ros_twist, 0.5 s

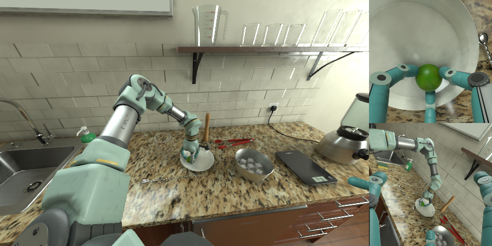R 381 -114 403, 2 100 -7, 100 -2 1, 142, tips 0 -82 147, 71 41 147, -71 41 147. L 513 342 19, 0 -1 -100, -71 -71 0, 39, tips 0 24 146, 25 -15 146, -25 -15 145. Camera 96 56 556, 67 54 -51, 62 -78 0

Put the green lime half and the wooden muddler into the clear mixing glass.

right_twist: {linear: {x: 0.001, y: 0.001, z: 0.000}, angular: {x: 0.00, y: 0.00, z: 0.00}}
right_gripper: {position: 0.142}
right_thumb: {thumb_x: 0.000, thumb_y: 0.000, thumb_z: 0.000}
right_index: {index_x: 0.000, index_y: 0.000, index_z: 0.000}
right_middle: {middle_x: 0.000, middle_y: 0.000, middle_z: 0.000}
left_twist: {linear: {x: -0.007, y: 0.022, z: 0.115}, angular: {x: 0.00, y: 0.00, z: 0.11}}
left_gripper: {position: 0.024}
left_thumb: {thumb_x: 0.000, thumb_y: 0.000, thumb_z: 0.000}
left_index: {index_x: 0.000, index_y: 0.000, index_z: 0.000}
left_middle: {middle_x: 0.000, middle_y: 0.000, middle_z: 0.000}
